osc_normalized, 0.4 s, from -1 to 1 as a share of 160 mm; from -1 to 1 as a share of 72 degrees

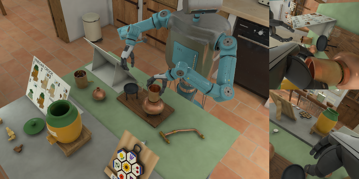R 522 -152 280, 0 26 -96, 100 1 1, 28, tips 15 25 124, 22 69 125, 4 68 125. L 518 59 220, 44 -1 -90, 0 100 -1, 66, tips 16 -6 124, 21 -87 125, 4 -88 126. Base. Camera 1290 645 1184, -51 -50 -71, -70 71 0

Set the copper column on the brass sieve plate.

[0.000, 0.000, 0.000, 0.000, 0.000, 0.000, 0.41, 0.000, 0.000, 0.000, 0.000, 0.000, 0.000, 0.000, 0.000, 0.000, -0.002, 0.000, -0.065, 0.000, 0.000, 0.000, -0.08, 0.000, 0.000, 0.000, 0.000, 0.000, 0.000, 0.000, 0.000, 0.000, 0.000, 0.000, 0.000]
